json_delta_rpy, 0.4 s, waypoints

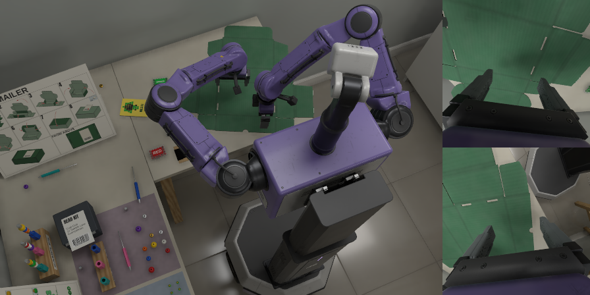R 354 2 887, 5 -3 -100, -92 39 -6, 94. L 519 58 884, 16 -6 -99, 39 92 0, 94. Base. Camera -304 433 2321, 37 -15 -91, -37 -93 0

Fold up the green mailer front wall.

{"right": {"position": {"x": 0.3, "y": 2.5, "z": -5.4}, "rotation": {"roll": 0.2, "pitch": -0.3, "yaw": 0.0}}, "left": {"position": {"x": -3.7, "y": -4.4, "z": -5.2}, "rotation": {"roll": -0.2, "pitch": -0.2, "yaw": 0.0}}, "base": {"forward": -0.1, "left": 0.0, "turn_left": 0.0}}
